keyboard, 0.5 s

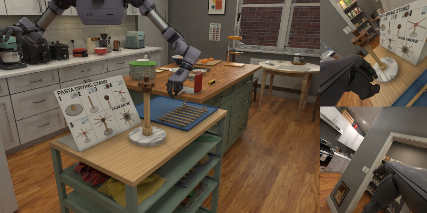R -700 141 1225, 10 78 -62, -9 -61 -79, 96, tips 15 -12 123, 26 105 124, 5 106 125, -16 106 122, -40 102 103. L 71 389 1254, -4 100 3, 72 0 70, 14, tips 16 -33 123, 22 -62 125, 5 -63 125, -11 -40 65, -27 -37 59. Base. Camera 592, 0 34 94, 100 0 0

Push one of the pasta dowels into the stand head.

L> d14 f67 w28 k1 q4 l1 z6 thumb -1 2 1 index 0 -3 0 middle 0 -1 0
